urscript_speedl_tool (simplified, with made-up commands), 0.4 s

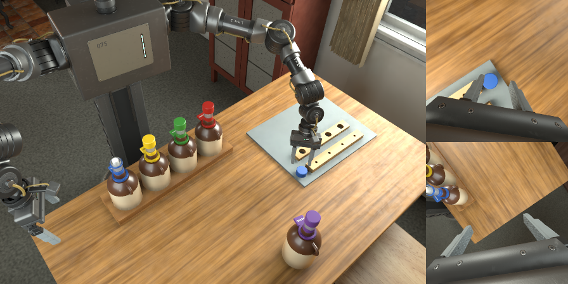R -404 844 464, 24 97 7, 28 0 -96, 110. L 346 1146 881, -7 92 -39, -99 0 16, 53. Base. Camera 1234, 0 76 65, 100 0 0

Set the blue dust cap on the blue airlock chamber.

right: speedl(in_tool([0.000, 0.000, 0.000, 0.00, 0.00, 0.00]), a=5)
right: rq_move(0)
left: speedl(in_tool([-0.019, -0.023, 0.024, 0.00, 0.00, -0.01]), a=5)
left: rq_move(131)
set_base([0.000, 0.000, 0.000])
